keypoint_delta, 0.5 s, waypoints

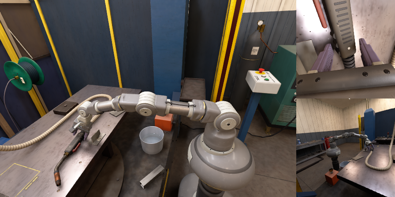R -453 650 683, -44 89 8, -88 -45 16, 60. Camera 983, -3 52 86, 100 6 0

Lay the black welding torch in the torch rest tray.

R498504500463483506534518494
